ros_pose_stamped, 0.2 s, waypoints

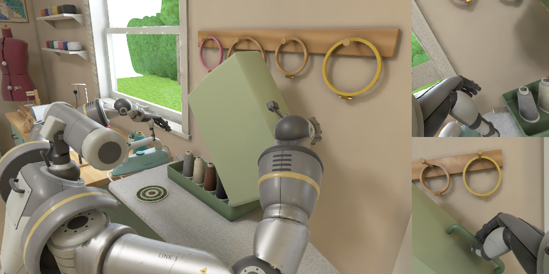R 754 -293 1227, 47 68 -55, 88 -39 27, 5, tips 14 28 105, 18 45 106, 4 46 105, -10 46 103, -24 42 92. L 725 338 1065, 26 -34 -90, -96 -11 -24, 78, tips 12 6 104, 18 -85 105, 3 -84 105, -11 -84 103, -23 -84 88. Camera 81 -680 1478, 63 70 -34, 75 -66 1
right_pose: {position: {x: 0.7543, y: -0.2925, z: 1.2273}, orientation: {x: -0.702, y: -0.533, z: -0.448, w: 0.147}}
right_gripper: {position: 0.0046}
right_thumb: {thumb_x: 0.0137, thumb_y: 0.0278, thumb_z: 0.1045}
right_index: {index_x: 0.0183, index_y: 0.0445, index_z: 0.1059}
right_middle: {middle_x: 0.0039, middle_y: 0.0455, middle_z: 0.1051}
right_ring: {ring_x: -0.0105, ring_y: 0.0461, ring_z: 0.1026}
right_little: {little_x: -0.0238, little_y: 0.0425, little_z: 0.0920}
left_pose: {position: {x: 0.7251, y: 0.3384, z: 1.0655}, orientation: {x: 0.712, y: -0.667, z: 0.217, w: 0.035}}
left_gripper: {position: 0.0780}
left_thumb: {thumb_x: 0.0124, thumb_y: 0.0064, thumb_z: 0.1045}
left_index: {index_x: 0.0178, index_y: -0.0848, index_z: 0.1054}
left_middle: {middle_x: 0.0034, middle_y: -0.0836, middle_z: 0.1055}
left_ring: {ring_x: -0.0105, ring_y: -0.0844, ring_z: 0.1026}
left_little: {little_x: -0.0235, little_y: -0.0838, little_z: 0.0880}

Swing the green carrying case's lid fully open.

right_pose: {position: {x: 0.7513, y: -0.3378, z: 1.1990}, orientation: {x: -0.689, y: -0.491, z: -0.493, w: 0.202}}
right_gripper: {position: 0.0000}
right_thumb: {thumb_x: 0.0150, thumb_y: 0.0462, thumb_z: 0.0984}
right_index: {index_x: 0.0169, index_y: 0.0341, index_z: 0.1017}
right_middle: {middle_x: 0.0033, middle_y: 0.0406, middle_z: 0.1032}
right_ring: {ring_x: -0.0100, ring_y: 0.0421, ring_z: 0.1010}
right_little: {little_x: -0.0239, little_y: 0.0404, little_z: 0.0913}
left_pose: {position: {x: 0.7056, y: 0.3366, z: 1.0825}, orientation: {x: 0.693, y: -0.687, z: 0.220, w: 0.012}}
left_gripper: {position: 0.0766}
left_thumb: {thumb_x: 0.0122, thumb_y: 0.0063, thumb_z: 0.1047}
left_index: {index_x: 0.0177, index_y: -0.0848, index_z: 0.1054}
left_middle: {middle_x: 0.0034, middle_y: -0.0840, middle_z: 0.1054}
left_ring: {ring_x: -0.0104, ring_y: -0.0842, ring_z: 0.1024}
left_little: {little_x: -0.0235, little_y: -0.0842, little_z: 0.0879}
